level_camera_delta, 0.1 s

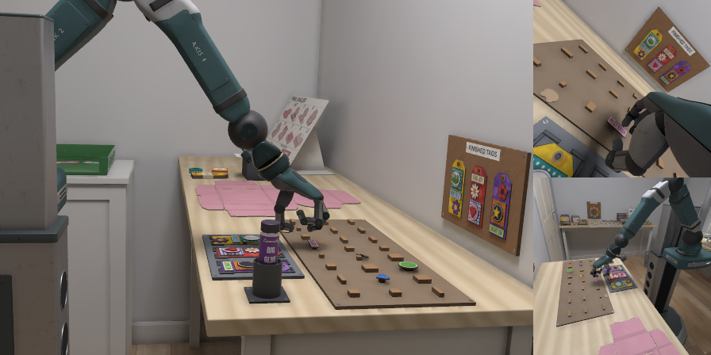R 80 313 1163, 0 100 0, 99 0 11, 14, tips 18 27 107, 17 67 108, 6 43 75. Base. Camera 343, 1 17 99, 100 -4 0

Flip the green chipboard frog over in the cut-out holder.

R500500500500500500499t500500500i500499500m500500500 B550500499
